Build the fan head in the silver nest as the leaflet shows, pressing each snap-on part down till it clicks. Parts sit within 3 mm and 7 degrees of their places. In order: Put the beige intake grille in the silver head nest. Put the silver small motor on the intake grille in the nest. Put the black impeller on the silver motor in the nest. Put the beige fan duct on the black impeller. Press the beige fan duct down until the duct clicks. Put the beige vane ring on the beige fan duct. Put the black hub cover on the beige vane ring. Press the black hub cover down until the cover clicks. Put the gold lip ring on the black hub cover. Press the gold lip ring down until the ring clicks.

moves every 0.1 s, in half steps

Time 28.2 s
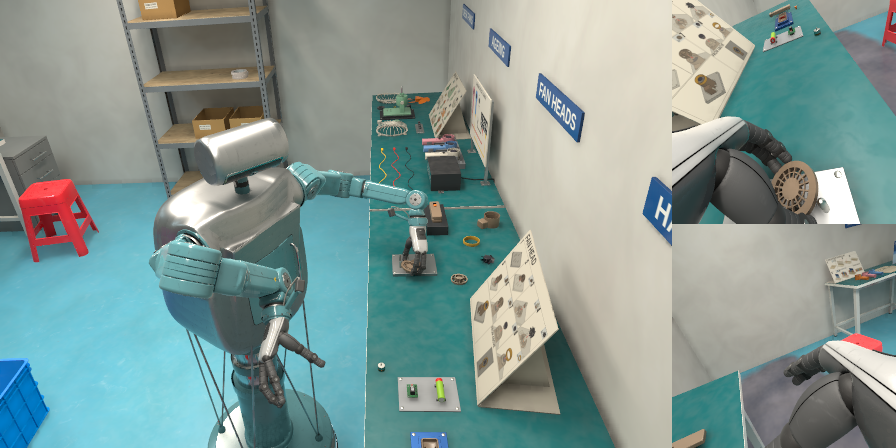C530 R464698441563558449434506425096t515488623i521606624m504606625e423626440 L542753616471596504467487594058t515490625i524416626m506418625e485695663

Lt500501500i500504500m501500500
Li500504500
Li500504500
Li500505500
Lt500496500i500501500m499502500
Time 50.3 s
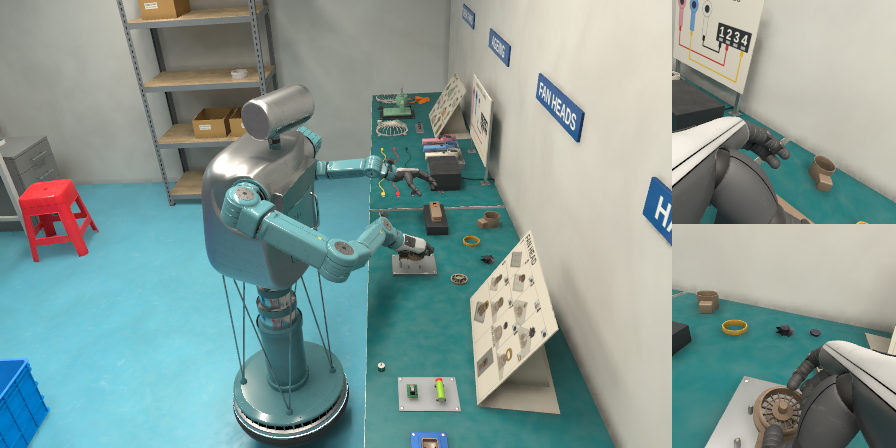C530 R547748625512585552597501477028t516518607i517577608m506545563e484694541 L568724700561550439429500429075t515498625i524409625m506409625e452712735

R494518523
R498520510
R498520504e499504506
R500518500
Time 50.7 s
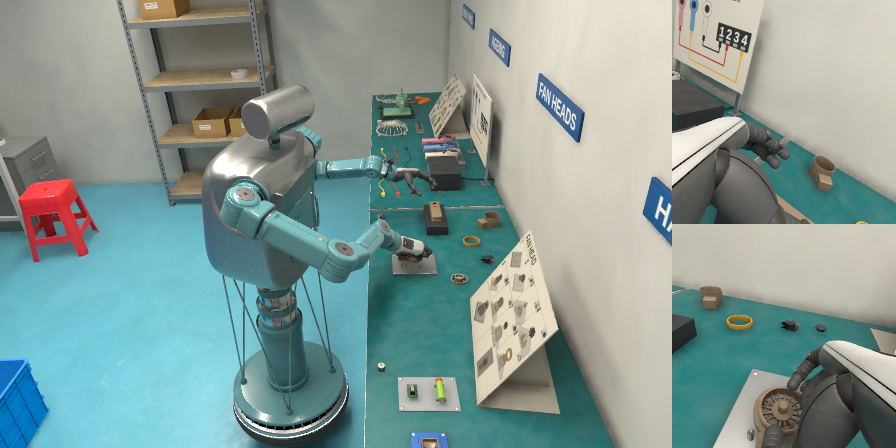C530 R547752627512585552597501477028t516518607i517577608m506545563e483697544 L568724700561550439429500429075t515498625i524409625m506409625e452712735

R500518500
R500520500
R500518500
R500518500
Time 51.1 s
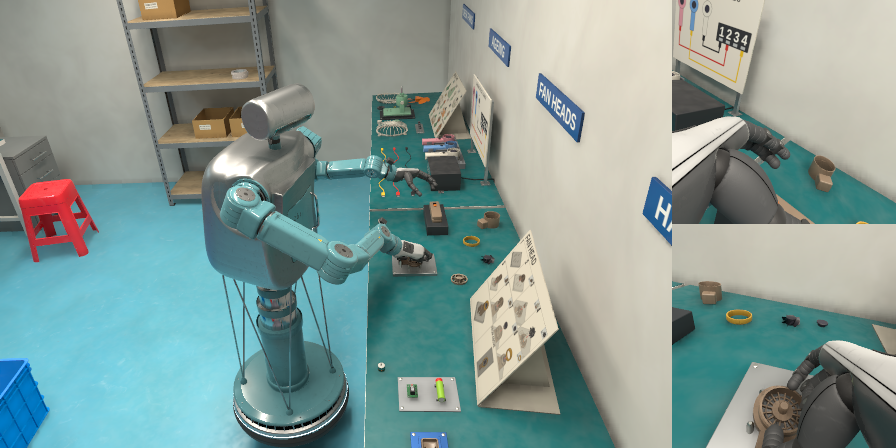C530 R547756627512585552597500477028t516518607i516577608m506545563e483698545 L568724700561550439429500429075t515498625i524409625m506409625e452712735

R499516502
R499512502
hold
hold
R500504500
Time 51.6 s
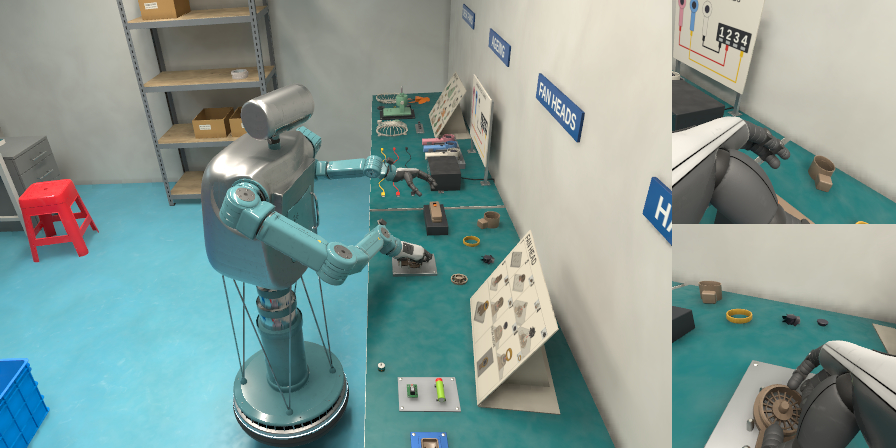C530 R547757627512585552597500477028t517518607i517577607m506545563e482699546 L568724700561550439429500429075t515498625i524409625m506409625e452712735

R498500499500500500500
R498498499498500499500
R498500499496500500500
R500500500489500504500
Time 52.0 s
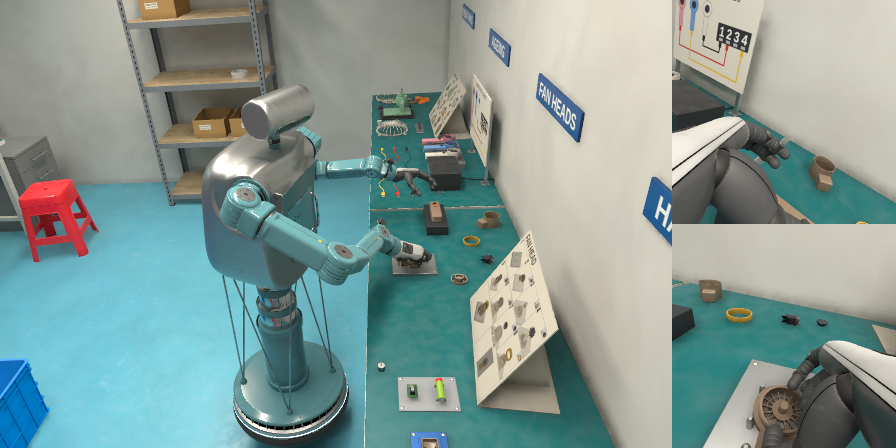C530 R546757627512586550597500477028t517518607i517577608m506545563e482699546 L568724700561550439429500429075t515498625i524409625m506409625e452712735

R502502501486500507500
R501504503481502507500
R501504503481502507500
R501504503485500504500
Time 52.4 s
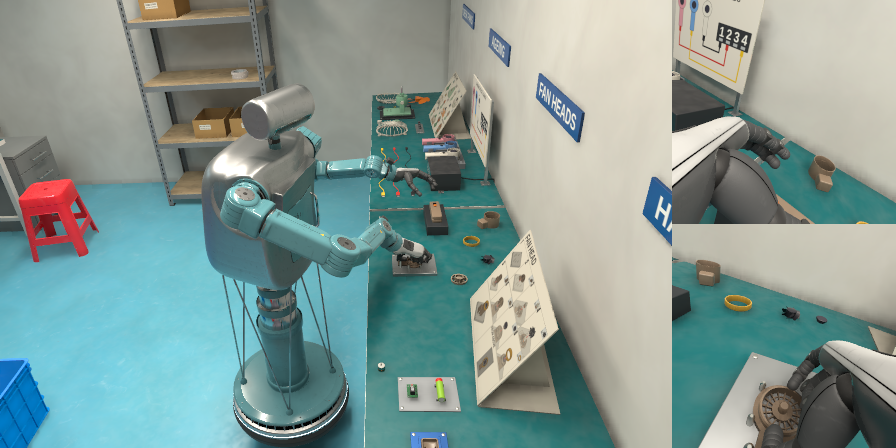C530 R546757627509591540597501476028t517518607i517577608m506545563e485696550 L568724700561550439429500429075t515498625i524409625m506409625e452712735

R501504503490500502500
R500502500495500502500
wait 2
Rt499506498i500494499
Rt500502500i500498500
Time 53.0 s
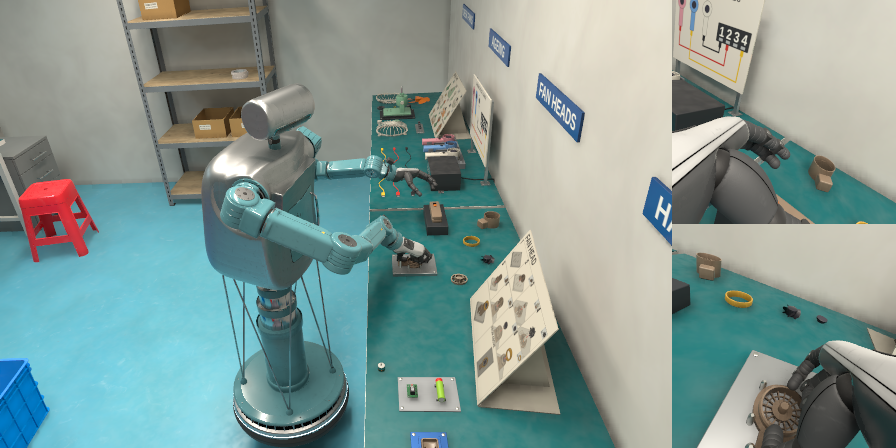C530 R547758627507593536597501476028t516518607i517577608m506545563e486695552 L568724700561550439429500429075t515498625i524409625m506409625e452712735

Rt500499500i500501500
hold
Rt500498501i500502502
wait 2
Rt500499500
Rt499500500i499502501
Rt499500500
Rt500500499
R500502500i499503502
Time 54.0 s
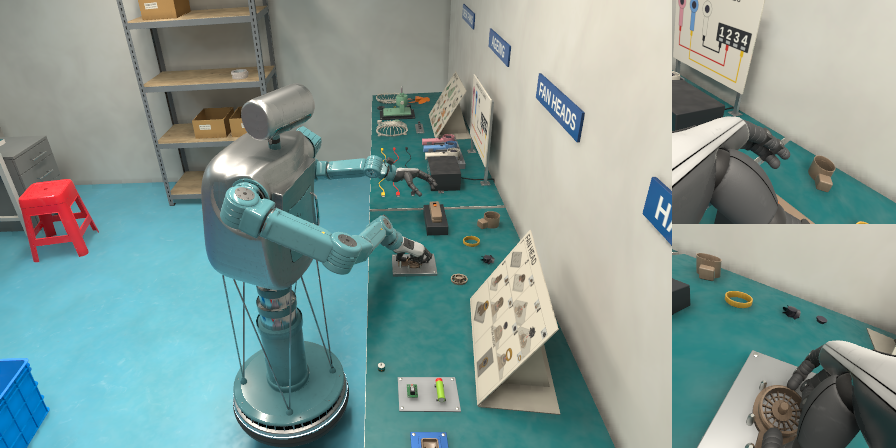C530 R547758627508593536597501476031t516516608i516578609m506545563e486695552 L568724700561550439429500429075t515498625i524409625m506409625e452712735

R500494500
R500482500
R501466498t500500501i500502500
R499454493t500499501i501499498m500499505
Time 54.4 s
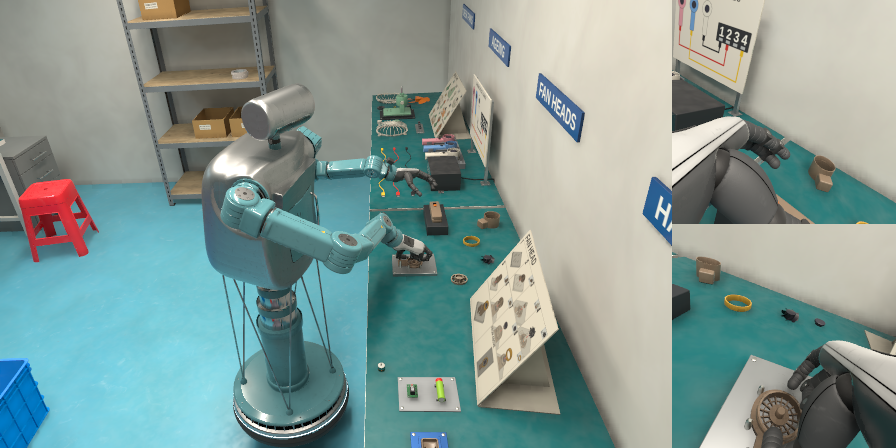C530 R547754627508593536597501476032t516516607i515581610m506545563e487694551 L568724700561550439429500429075t515498625i524409625m506409625e452712735

R495450482i501498498m500500506
R495452473m500500506
R495464473i500499499m500500506
R496476480m500499505
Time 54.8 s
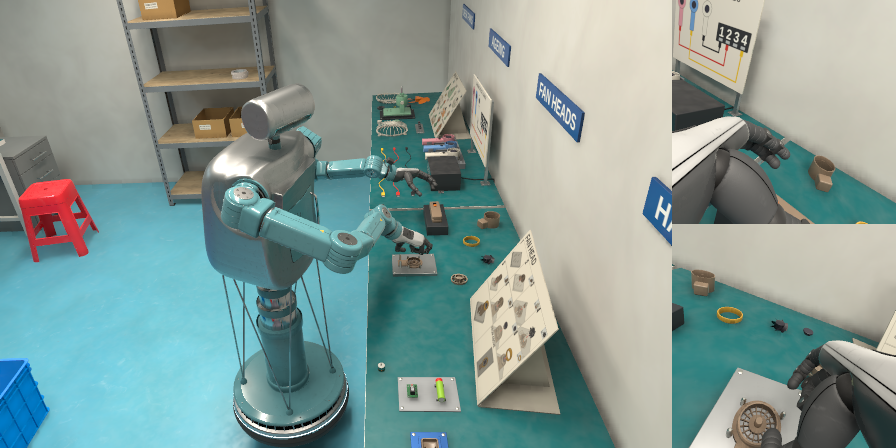C530 R545744622508593536597501476032t516515608i516579608m506544570e487689545 L568724700561550439429500429075t515498625i524409625m506409625e452712735

R498488490
hold
hold
hold
R500500500
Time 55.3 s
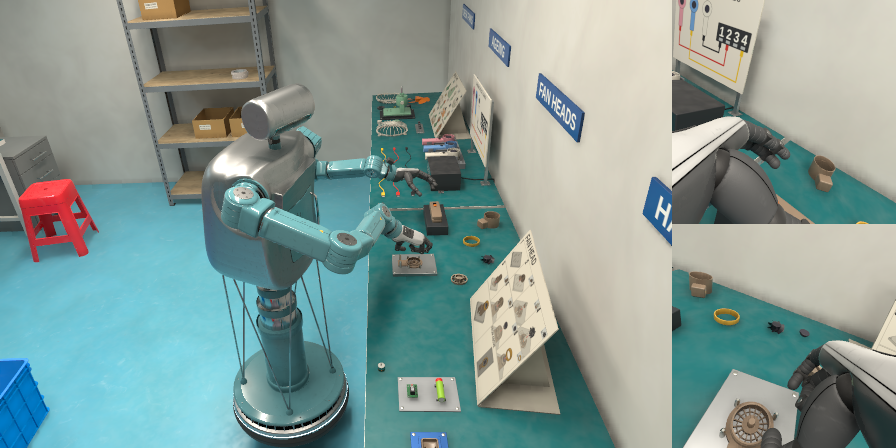C530 R545743621507593536597502476031t516515608i516579608m506543574e487689543 L568724700561550439429500429075t515498625i524409625m506409625e452712735

R499496502503500499500
R497492505506500501500e494512495
R496488509511500501500e487528494
R497484507515500500500e479540493
